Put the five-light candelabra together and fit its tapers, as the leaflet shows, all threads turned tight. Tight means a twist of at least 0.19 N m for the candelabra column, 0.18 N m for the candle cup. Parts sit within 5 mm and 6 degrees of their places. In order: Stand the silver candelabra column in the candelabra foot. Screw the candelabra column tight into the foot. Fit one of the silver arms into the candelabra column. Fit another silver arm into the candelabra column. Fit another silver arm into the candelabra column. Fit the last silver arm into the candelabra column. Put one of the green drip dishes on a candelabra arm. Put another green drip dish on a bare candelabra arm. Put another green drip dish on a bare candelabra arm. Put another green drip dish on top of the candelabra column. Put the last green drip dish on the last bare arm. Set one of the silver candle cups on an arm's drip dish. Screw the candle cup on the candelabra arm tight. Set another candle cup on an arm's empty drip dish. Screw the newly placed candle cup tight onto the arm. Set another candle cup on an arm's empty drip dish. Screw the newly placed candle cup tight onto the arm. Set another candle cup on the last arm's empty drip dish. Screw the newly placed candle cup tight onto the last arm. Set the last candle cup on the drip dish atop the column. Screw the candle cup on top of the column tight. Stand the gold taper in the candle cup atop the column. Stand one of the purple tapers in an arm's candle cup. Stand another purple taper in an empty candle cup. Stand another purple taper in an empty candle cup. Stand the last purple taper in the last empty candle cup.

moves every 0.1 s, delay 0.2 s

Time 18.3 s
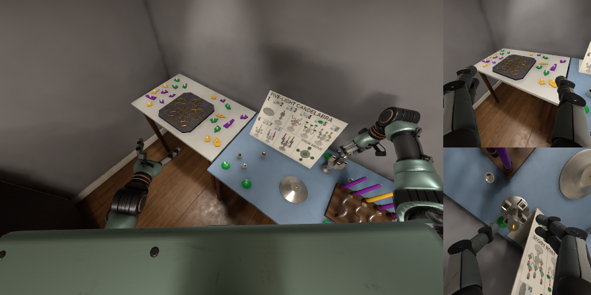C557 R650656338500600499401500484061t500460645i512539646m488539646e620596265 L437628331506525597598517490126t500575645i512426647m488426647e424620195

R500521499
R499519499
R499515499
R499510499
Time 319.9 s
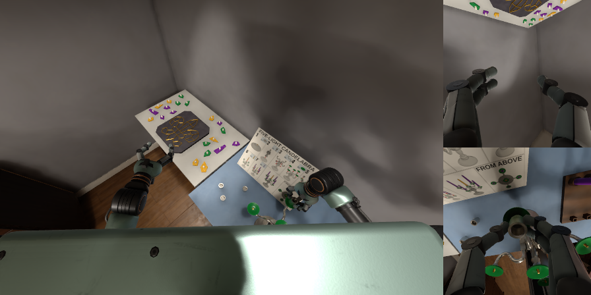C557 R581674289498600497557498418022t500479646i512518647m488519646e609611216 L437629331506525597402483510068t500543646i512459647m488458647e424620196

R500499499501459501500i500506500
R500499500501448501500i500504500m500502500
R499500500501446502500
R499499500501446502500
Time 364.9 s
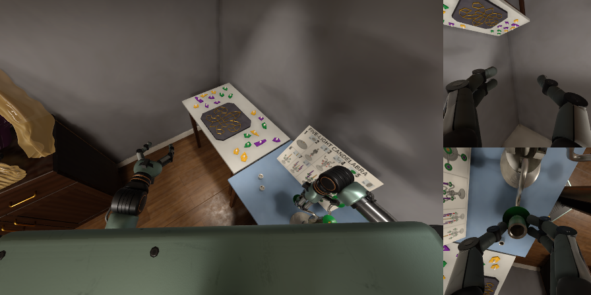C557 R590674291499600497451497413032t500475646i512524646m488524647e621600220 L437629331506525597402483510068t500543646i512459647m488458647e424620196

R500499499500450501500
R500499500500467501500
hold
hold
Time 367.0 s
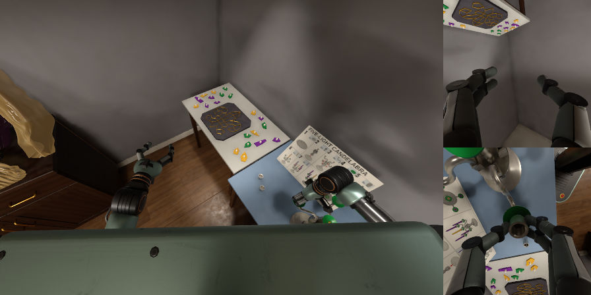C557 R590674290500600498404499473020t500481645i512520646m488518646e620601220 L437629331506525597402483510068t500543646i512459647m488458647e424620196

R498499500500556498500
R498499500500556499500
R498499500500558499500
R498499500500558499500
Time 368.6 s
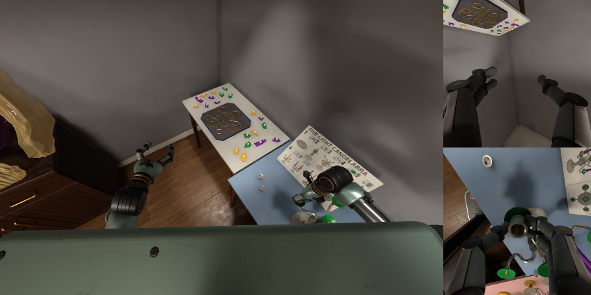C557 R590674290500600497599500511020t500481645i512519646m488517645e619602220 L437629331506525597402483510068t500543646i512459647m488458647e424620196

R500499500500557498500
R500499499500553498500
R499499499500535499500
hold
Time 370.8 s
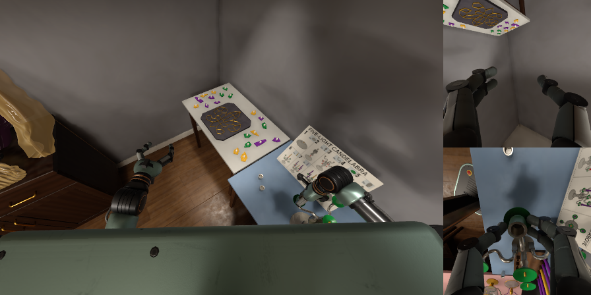C557 R590674290500600498572502569032t500475646i512524647m488524647e619602220 L437629331506525597402483510068t500543646i512459647m488458647e424620196

R499500500500446501500
R499499500500445502500
R500499499500446502500
R500499499500447501500
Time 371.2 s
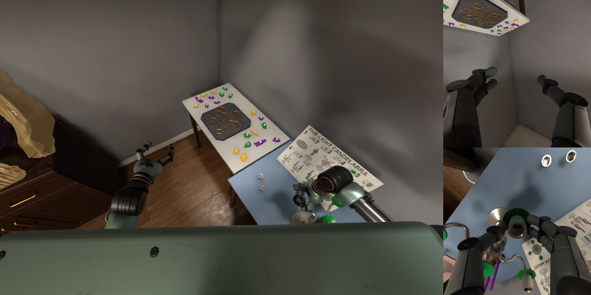C557 R590674291500600497503503600033t500475646i512525647m488524647e619602220 L437629331506525597402483510068t500543646i512459647m488458647e424620196

R499500499501447501500
R499499500501445501500
R500499499500446501500
R500499500500446501500
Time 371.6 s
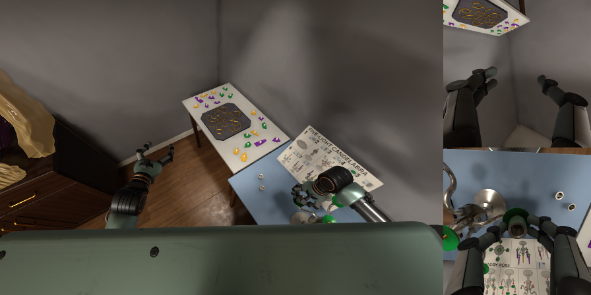C557 R590674290500600498431501573033t500475646i512525647m488524647e620601220 L437629331506525597402483510068t500543646i512459647m488458647e424620196

R499499500500447501500
R499499500500447501500
R499499499500447501500
R500500499500445502500
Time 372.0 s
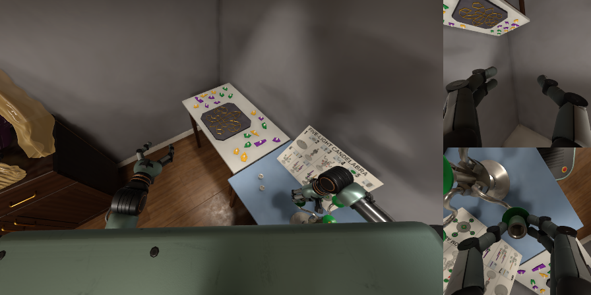C557 R590674291500600498400500502033t500475646i512525647m488524647e620601220 L437629331506525597402483510068t500543646i512459647m488458647e424620196

R500500499500445502500
R500499499500446501500
R499499500501445501500
R499499500501446501500
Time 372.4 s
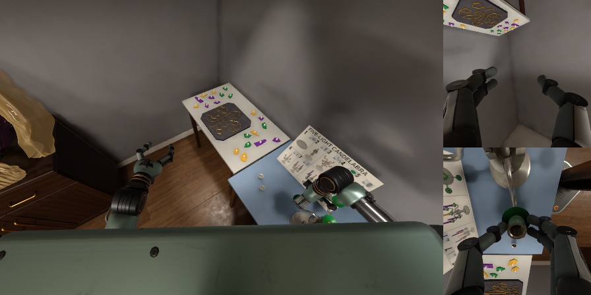C557 R590674290499600497434497425033t500475646i512525647m488524647e620600220 L437629331506525597402483510068t500543646i512459647m488458647e424620196

R499499499500447501500
R500499499500449501500
R500499500500468501500
R500500500500487500500
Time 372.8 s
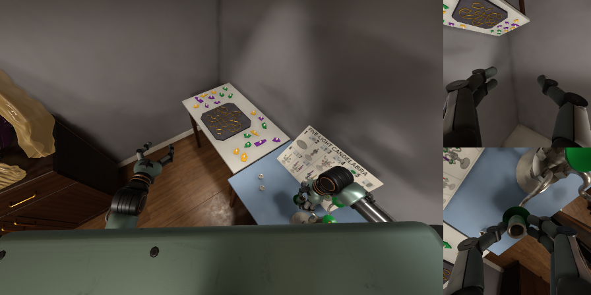C557 R590674290499600497497497400033t500475646i512525647m488524647e620601220 L437629331506525597402483510068t500543646i512459647m488458647e424620196

hold
R499499499
Rt500505500i500496500m500496500
R499499500i500495500m500495500
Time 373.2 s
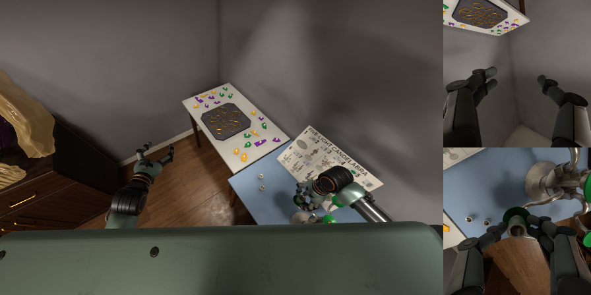C557 R590674290500600497526497403033t500475646i512525647m488524647e620601220 L437629331506525597402483510068t500543646i512459647m488458647e424620196

R499499500500501500500t500505500i500495500m500495500
Rt500500499i500495500m500495500
R499500499500502500500t500503499i500499500m500499500
R499500499500507500500t500508497i500497498m500496498
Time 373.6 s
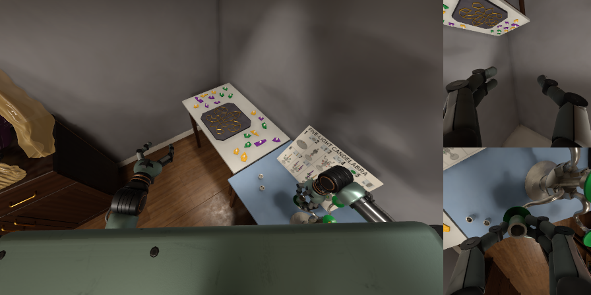C557 R590674291500600497525497403025t500478646i512520647m488520647e620601220 L437629331506525597402483510068t500543646i512459647m488458647e424620196

R499499500500515500500t500513496i500494497m500493497
R499499500500531499500t500513495i500492497m500492497
R500499499500547498500t500512496i500491497m500492497
R500499499500554499500m500491497
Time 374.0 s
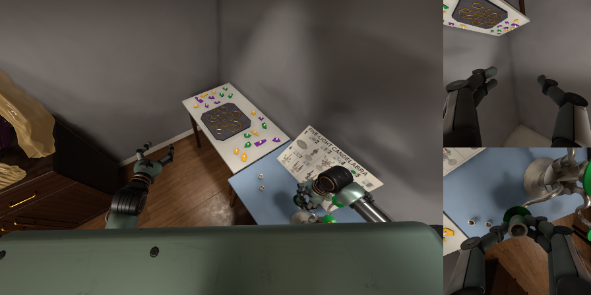C557 R590674291499600497514497401021t500481645i512519646m488518646e620601220 L437629331506525597402483510068t500543646i512459647m488458647e424620196

R500499499500556499500
R499499499500558499500
R499499499500558498500
R499499499500557498500
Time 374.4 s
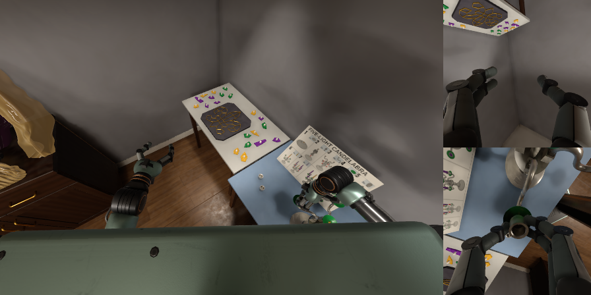C557 R590674291499600498445498416020t500482645i512519646m488518646e620601220 L437629331506525597402483510068t500543646i512459647m488458647e424620196

R499499500500557499500
R499499500500558499500
R498499500500558499500
R498499500500557499500
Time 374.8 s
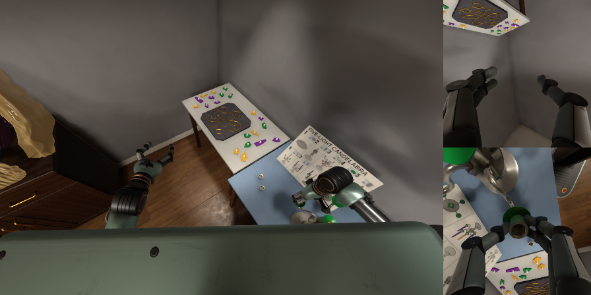C557 R590674291500600498401500484020t500481645i512519646m488518646e619601220 L437629331506525597402483510068t500543646i512459647m488458647e424620196

R498499500500556499500
R498499500500556499500
R498498501500557499500
R498498501500557499500
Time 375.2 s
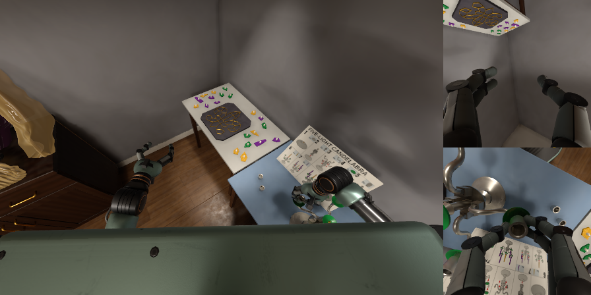C557 R590674290500600498422501562019t500481645i512518646m488517646e619602219 L437629331506525597402483510068t500543646i512459647m488458647e424620196

R498499501500557499500
R498499501500558499500
R499499501500557499500
R499499501500557498500
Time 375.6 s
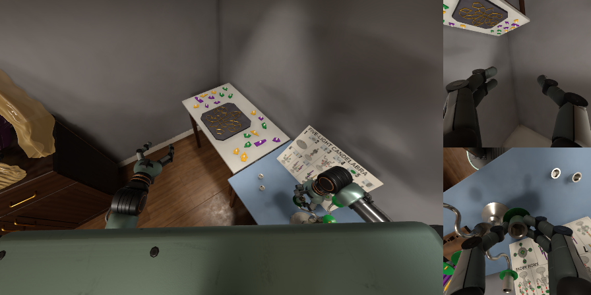C557 R590674290500600497493503600019t500481645i512518646m488517646e619602220 L437629331506525597402483510068t500543646i512459647m488458647e424620196

R499499501500556498500
R499499501500558499500
R499499501500558499500
R499499501500557498500
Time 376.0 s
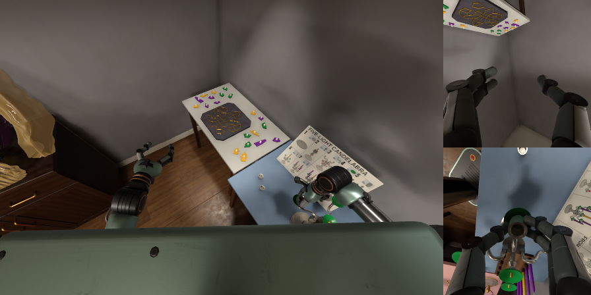C557 R590674290500600497568502573019t500481645i512518646m488517646e618602220 L437629331506525597402483510068t500543646i512459647m488458647e424620196

R499499501500557498500
R500499500500557499500
R500499500500557499500
R499499500500556499500
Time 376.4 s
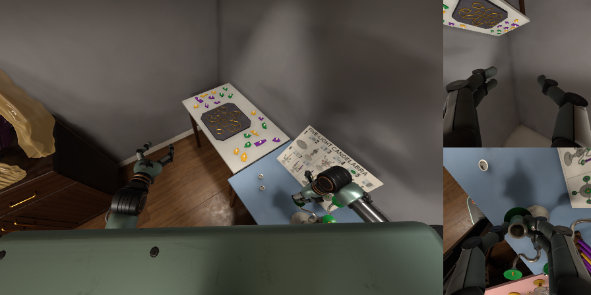C557 R590674291500600497599500488019t500481645i512518646m488517646e619602220 L437629331506525597402483510068t500543646i512459647m488458647e424620196

R499499499500553499500
R499499499500534499500
hold
hold
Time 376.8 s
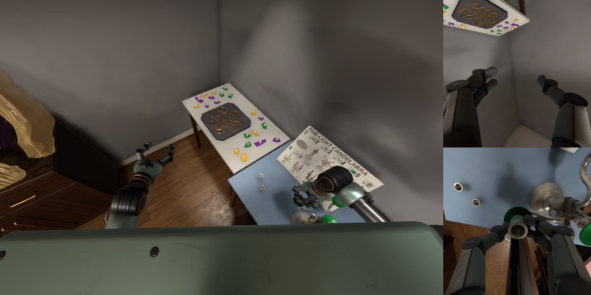C557 R590674291499600498569499428019t500481645i512518646m488517646e619601220 L437629331506525597402483510068t500543646i512459647m488458647e424620196

R500499499500500500500
hold
hold
Rt500509497i500494499m500495499
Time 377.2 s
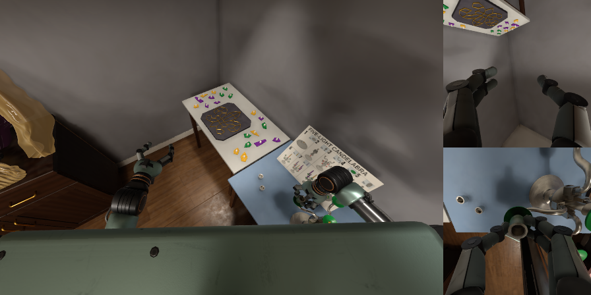C557 R590674291499600498560498420019t500481645i512518646m488517646e619602220 L437629331506525597402483510068t500543646i512459647m488458647e424620196

R500499499t500503499i500498499m500498499
R500499499500499500500t500499500i500501500m500501500
R500499499500495500500t500498500i500502500m500502500
R500499499500478500500t500497500i500503500m500503500
R500499500500459501500t500497500i500504500m500504500
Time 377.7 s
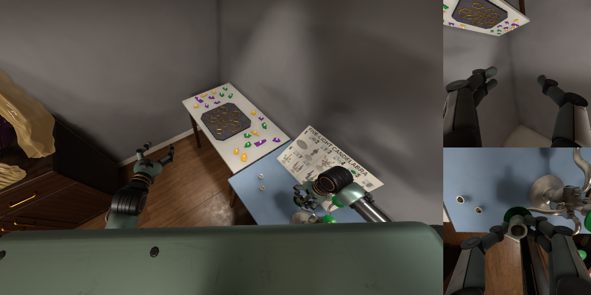C557 R590674291499600497561498421022t500479645i512519646m488518646e620601220 L437629331506525597402483510068t500543646i512459647m488458647e424620196

R499500500500450501500i500502500
R499500499500448501500
R499499499500447501500t500499500
R500499500500447501500i500501500m500502500
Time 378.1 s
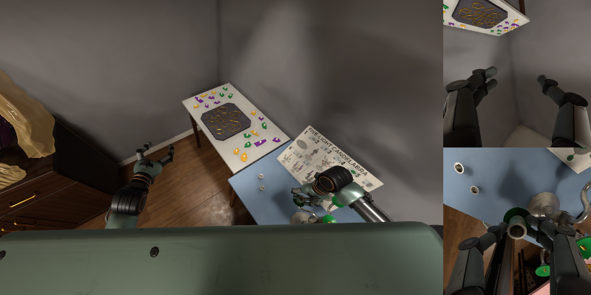C557 R590674291500600497594499467029t500476646i512522646m488522646e619602220 L437629331506525597402483510068t500543646i512459647m488458647e424620196

R500499500500447502500t500499500i500502501
R500499500500448502500
R500499499501447501500
R499499499501448501500
